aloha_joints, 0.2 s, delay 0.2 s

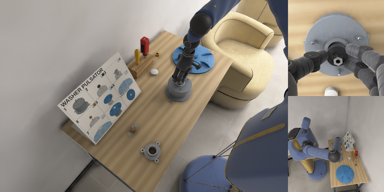R joints 121 40 -118 132 -68 13 96, 572 -172 128, -1 2 -100, 14 99 2, 29, tips 0 -26 176, 15 26 178, -15 25 178. Torso joints 603. Base. Camera 334 503 940, 34 -45 -82, -80 -60 0
[2.110, 0.696, -2.060, 2.299, -1.193, 0.224, 1.681, 0.19, 0.000, -0.026, 0.176, 0.015, 0.026, 0.178, -0.015, 0.025, 0.178, 0.603, 0.000, 0.000, 0.000]

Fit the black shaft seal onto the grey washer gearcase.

[2.091, 0.695, -2.064, 2.299, -1.188, 0.201, 1.681, 0.10, 0.000, -0.016, 0.173, 0.015, 0.018, 0.176, -0.015, 0.018, 0.176, 0.603, 0.000, 0.000, 0.000]
